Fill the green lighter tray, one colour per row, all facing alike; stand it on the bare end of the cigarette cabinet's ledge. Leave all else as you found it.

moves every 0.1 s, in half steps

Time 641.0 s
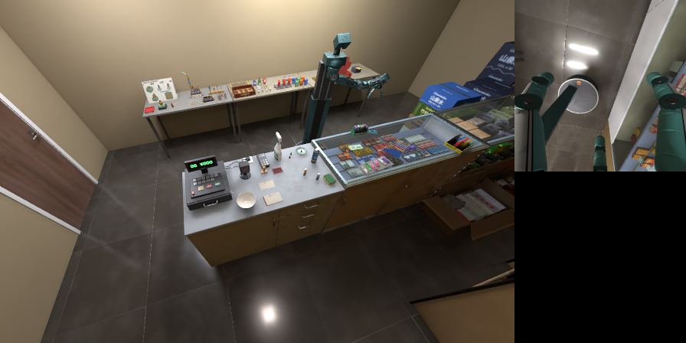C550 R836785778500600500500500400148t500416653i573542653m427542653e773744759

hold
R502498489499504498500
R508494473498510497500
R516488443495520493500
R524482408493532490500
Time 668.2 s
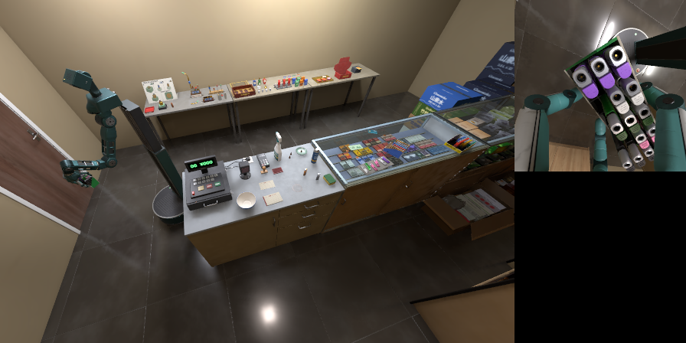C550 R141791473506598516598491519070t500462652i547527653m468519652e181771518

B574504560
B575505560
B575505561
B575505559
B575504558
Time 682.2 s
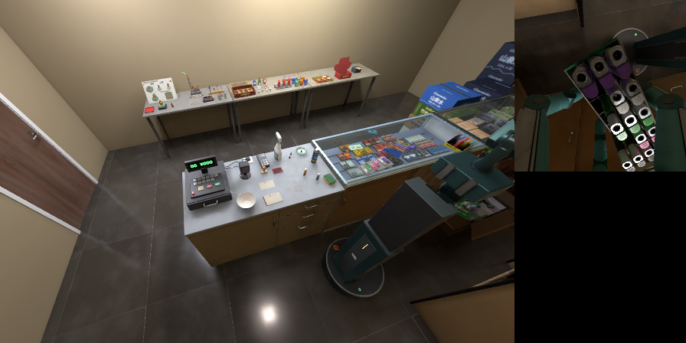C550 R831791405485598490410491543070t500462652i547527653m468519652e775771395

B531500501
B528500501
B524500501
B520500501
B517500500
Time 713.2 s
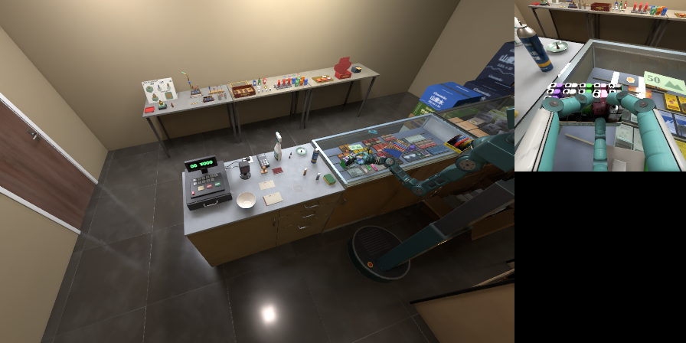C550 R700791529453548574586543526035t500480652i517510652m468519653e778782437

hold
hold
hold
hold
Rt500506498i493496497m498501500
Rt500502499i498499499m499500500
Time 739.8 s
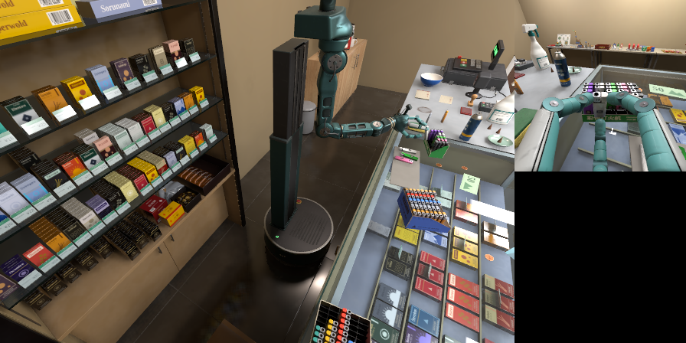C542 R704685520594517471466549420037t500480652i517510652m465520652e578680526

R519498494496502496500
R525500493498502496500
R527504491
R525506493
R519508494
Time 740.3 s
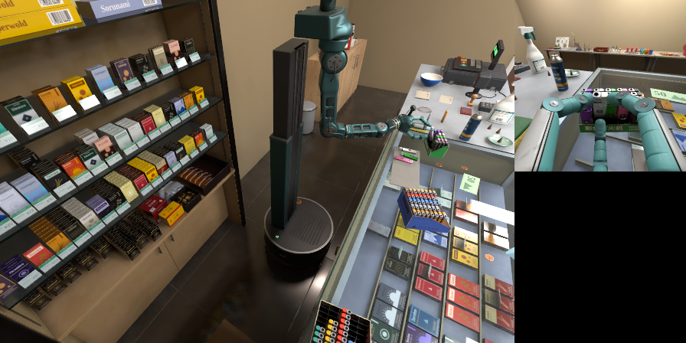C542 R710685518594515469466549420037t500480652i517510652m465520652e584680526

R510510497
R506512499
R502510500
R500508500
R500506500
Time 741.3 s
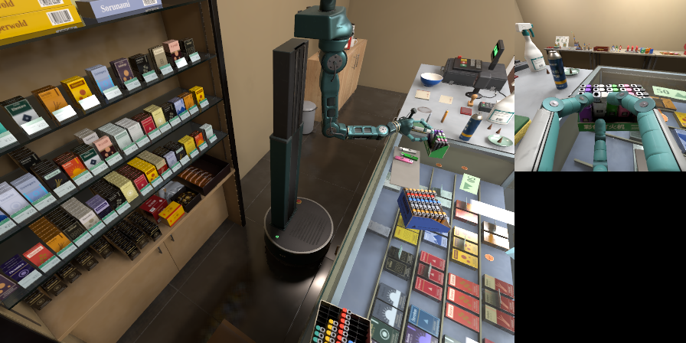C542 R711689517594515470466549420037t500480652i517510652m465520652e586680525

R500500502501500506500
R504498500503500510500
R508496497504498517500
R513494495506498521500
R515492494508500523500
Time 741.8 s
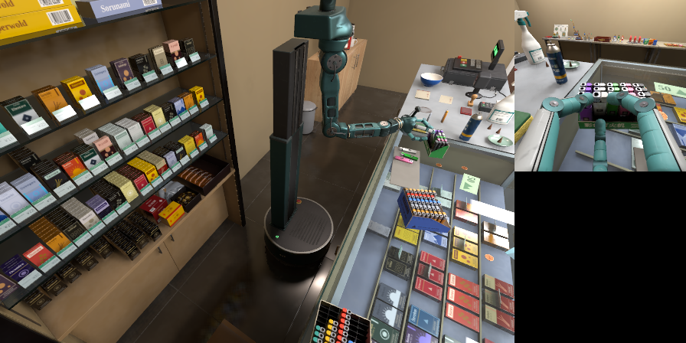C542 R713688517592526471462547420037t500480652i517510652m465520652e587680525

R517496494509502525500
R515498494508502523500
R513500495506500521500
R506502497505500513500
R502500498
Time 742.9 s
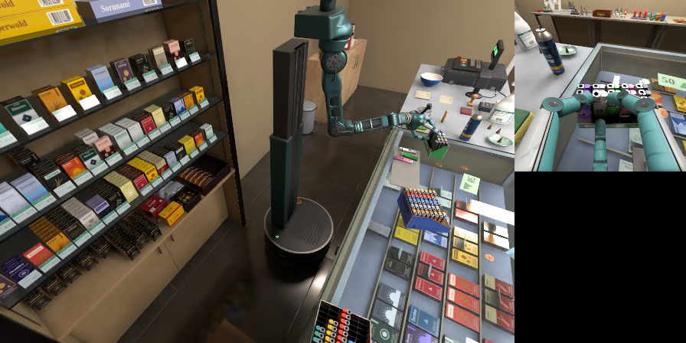C542 R716688516585544472453544424039t500479653i519511653m465520652e593679524

Rt500498499i502501499m497502500
Rt500497499i502501499m497502500
Rt500489500i509505500m496502500
Ri509505500m498501500
Rm501500500
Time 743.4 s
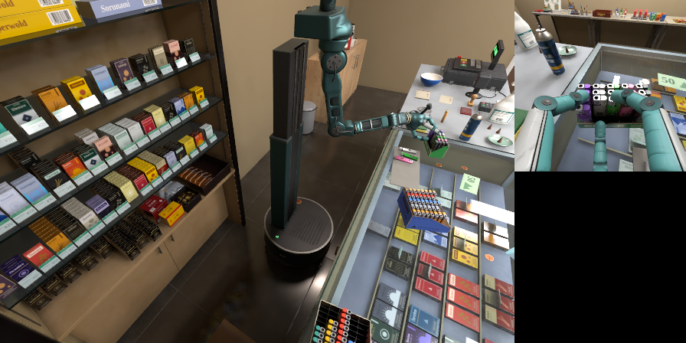C542 R716688516585544473453544424054t500469652i526515652m461523652e593679524

Rm502499500
Rm503498500
Rm504498500
Rm504498500
Rm504497500
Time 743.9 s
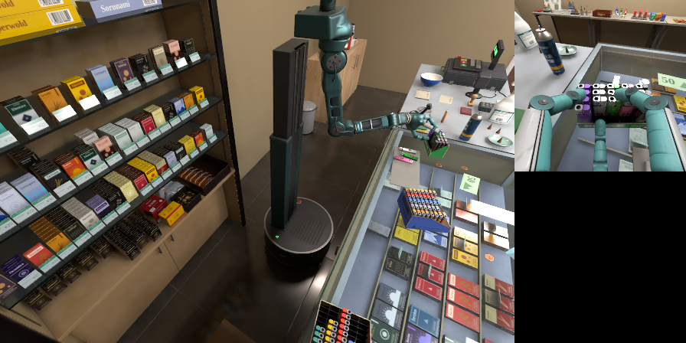C542 R716688516585544473453544424055t500467652i529517652m464521652e593679524

Rm504497500
Rm505497500
hold
Rm503498500
hold
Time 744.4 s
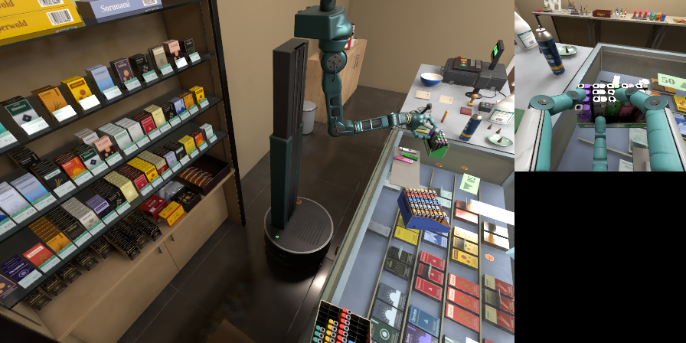C542 R716688516585544473453544424051t500467652i529517652m470517652e593679524

R498492502t500504500i496498500m504498500
R491476505t500502499i497498499m503498499
R489450505486496500500t500510497i488493496m512493496
R492424497462494498500t500501500i499500500m501500500
R499412490440492495500t500507498i491495497m509495497
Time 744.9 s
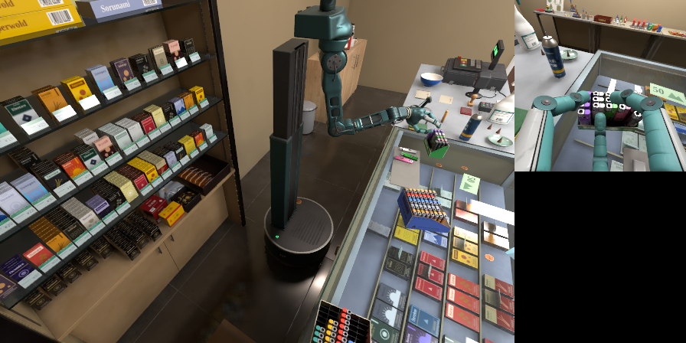C542 R714678516586540469455534417034t500474651i521512650m478512650e593679525

R508418485424490494500t500498502i504502502m497502502
R518424484418488495500t500503500i496498499m504497499
R521430488418488495500t500496502i505503502m495503502
R521434496416486495500
R518438502416484497500t500497501
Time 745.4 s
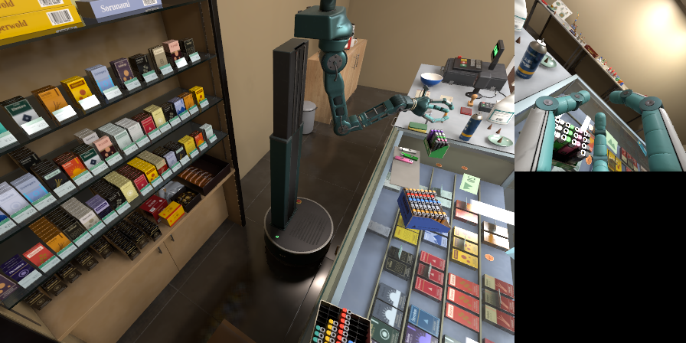C542 R718658513591511460464475410035t500473652i522513651m478513651e601677524

R515442508418484497500i502501501
R515452512418484499500
R516462518417482501500
R516470522419480503500
R515480526419478507500
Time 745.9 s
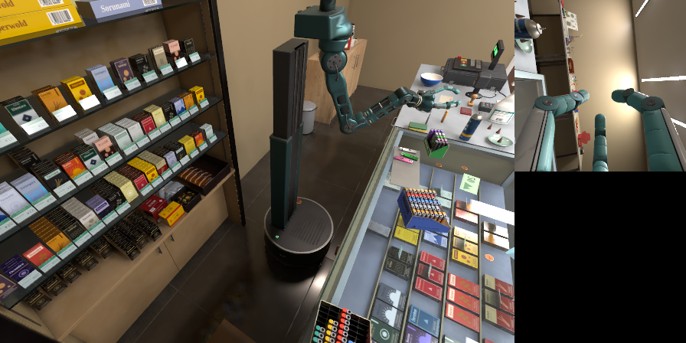C542 R723644517597483482477414455041t500471653i525514652m475514652e608674524

R513490528419476509500
R509502527420474511500
R507514527422472514500
R503524525422470516500
R500534522423468520500
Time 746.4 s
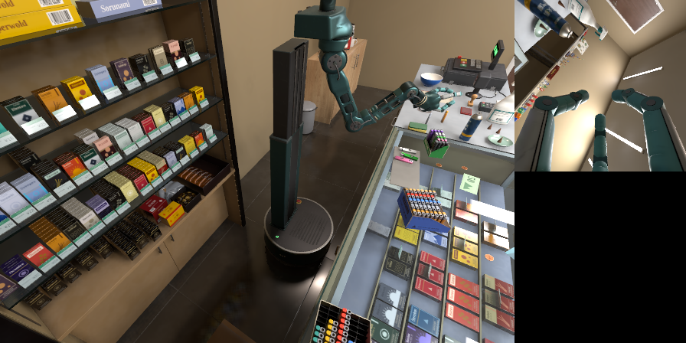C542 R725646525598494518490403524041t500471653i525514652m475514652e614671523

R494542515425468524500
R487550511427466526500
R479556504428464528500
R474560495430462531500
R465564486434462535500
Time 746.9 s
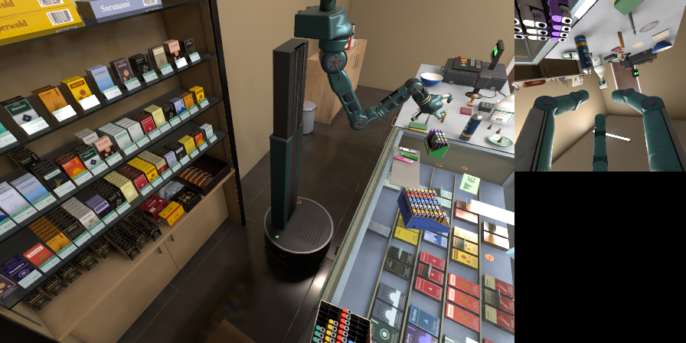C542 R722659528587533538493433574041t500471653i525514652m475514652e619669523

R458566477435462539500
R451568470437460543500
R444566464439460546500
R437560455442458548500
R429556448446458552500
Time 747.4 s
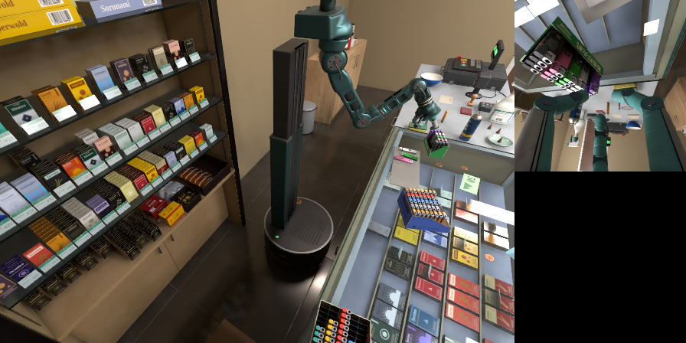C542 R706680518545585527474484595041t500471653i525514652m475514652e622667523

R425552446452460555500
R425546446456462554500
R441542455467470543500
R467540474481482524500
R487530491491492511500
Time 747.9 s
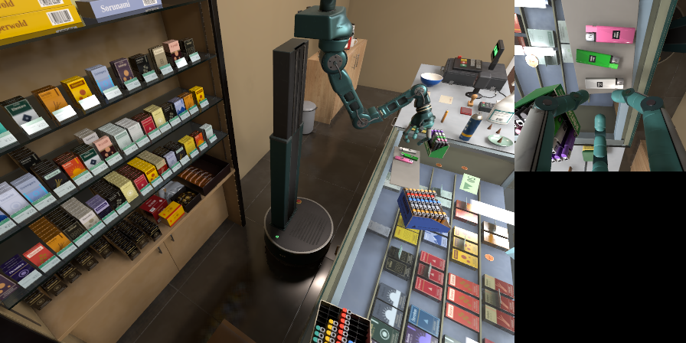C542 R688693505502600501450500586041t500471653i525514652m475514652e621668523

hold
R500502500
hold
hold
R496510496
R493522491500502500500
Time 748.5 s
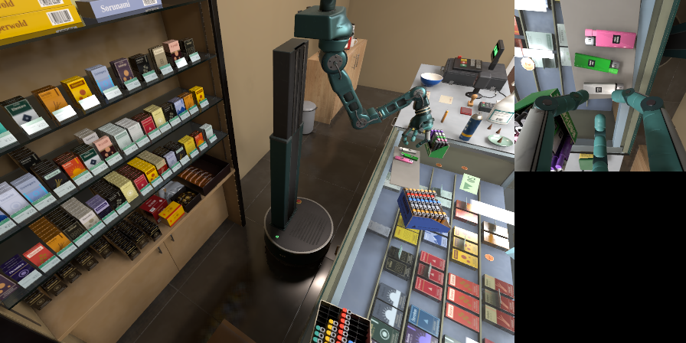C542 R687695505500600500449500586041t500471653i525514652m475514652e620668523

R490534485500504500500
R490542483500504500500
R493540489
R498528498500502498500
R500516500
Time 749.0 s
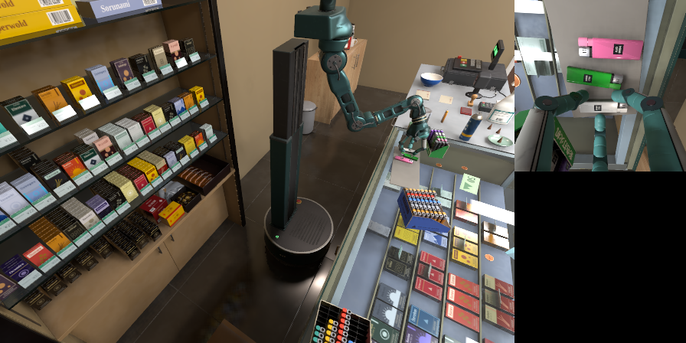C542 R685705502500600500451500587041t500471653i525514652m475514652e615671523

R500506500500500500500
hold
hold
R500504500
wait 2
R500506500t500505500i496498500m504498500
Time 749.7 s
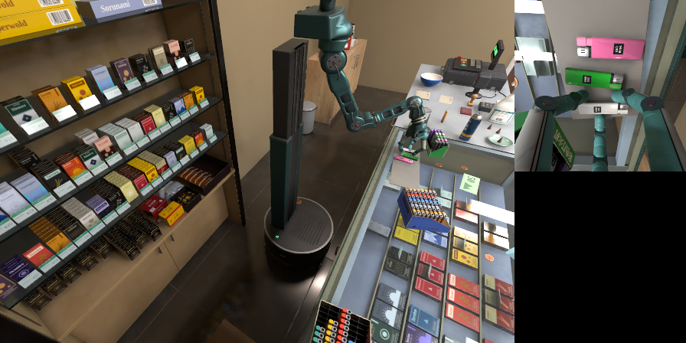C542 R685705502500600500451500587041t500471653i525514652m475514652e615671523

Ri492495500m508495500
Rt500506500i496498500m504498500
Rt500506500i495497500
Rt500506500i495497500m499500500
Rt500502500
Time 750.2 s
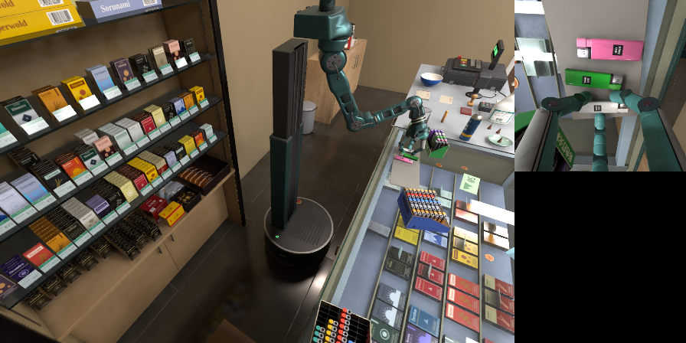C542 R685705502500600500451500587033t500477654i522513653m477513653e615671523

Rt500503499i497498499m501499499
Rt500505497i494497497m507496497
Rt500508496i490495495m511493495
Rt500509496i488493494m514492494
Ri491495496m512493495
Rt500508497i492495497
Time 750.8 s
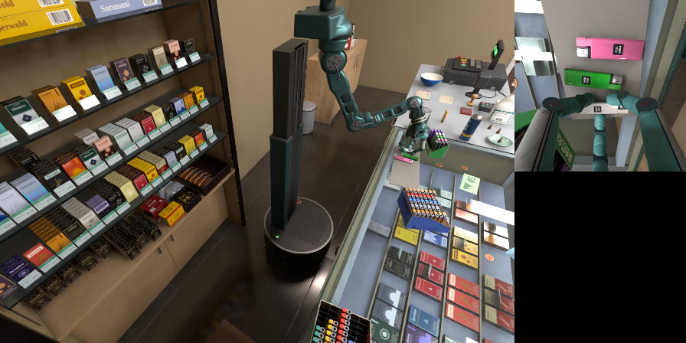C542 R685705502500600500451500587026t500481651i517510650m478513652e615671523

hold
R502504500
hold
R502496500
R502482500
R509462487500498502500
R522440464502494502500
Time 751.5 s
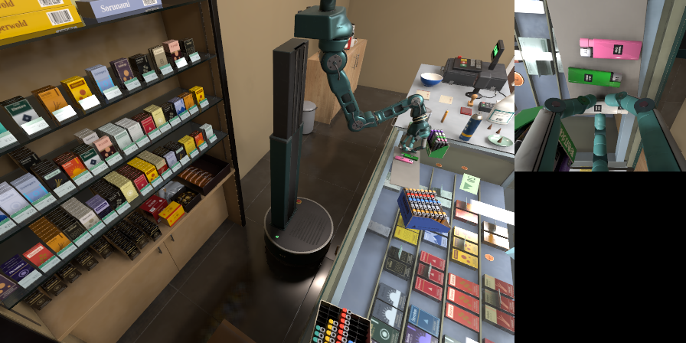C542 R686703502500600500451500587022t500484650i515509650m478513652e617670522

R531432439502488502500
R535438417502484502500
R535456401500484502500
R534480393498484500500
R528510392498484500500
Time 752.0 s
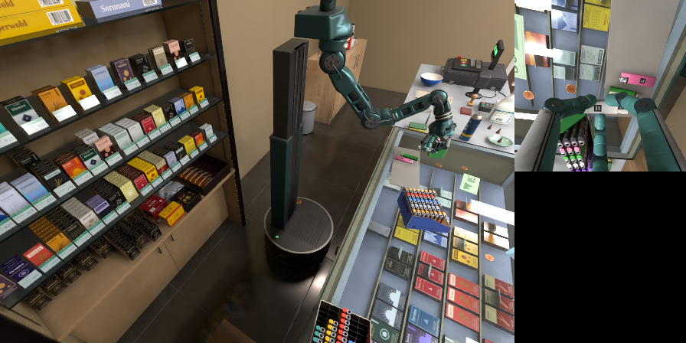C542 R695688478498600501440498580022t500485650i515509650m478513652e629660509

R520538396498486498500
R512560413498490496500
R507574434499494494500
R502566462
R500542486
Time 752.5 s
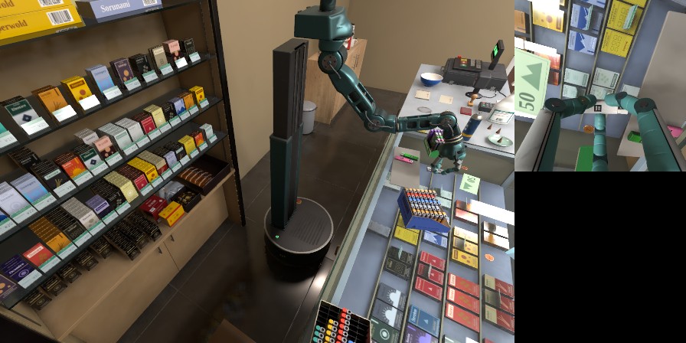C542 R698703457499600500433499574022t500484650i515509650m478513652e629657500

R500520500500500498500
R500510502
R500506502
hold
hold
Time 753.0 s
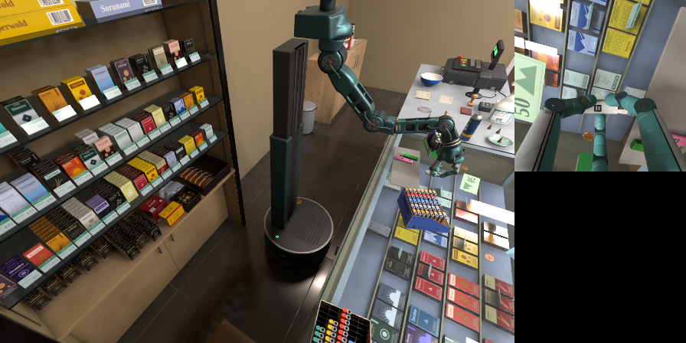C542 R698706457500600500433500574022t500485650i515509650m478513652e628658500

Rt500501499i496498498m511494496
Rt500495501i502501500m504497498
Rt500487502i510506502m497501500
Rt500485502i512507502m495503500
Rt500486502i512507502m494503501
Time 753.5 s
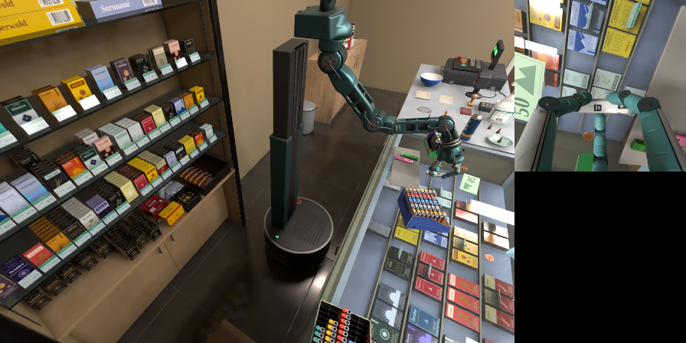C542 R698706457500600500433500574036t500474652i522513652m476514652e628658500

Rt500494501i506503501
Rt500499500i502501500
Rt500501500
hold
hold
R500486500t500505500i496498500m504497500
